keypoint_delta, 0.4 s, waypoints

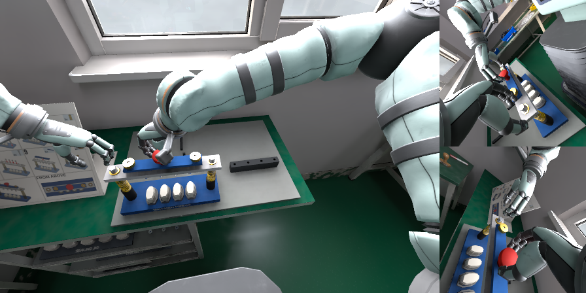R -137 331 256, 0 100 0, -90 0 44, 35, tips 12 15 104, 20 61 105, 6 64 105. L -281 329 234, 0 100 0, -97 0 -24, 39, tips 13 -14 104, 20 -65 105, 5 -65 106. Base. Head -9 41. Camera 551, 2 75 66, 100 -3 0

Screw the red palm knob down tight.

R501501501486499506513499493t502517497i499492499m499490497 L500500501496501500505501501t500501500 B500500500
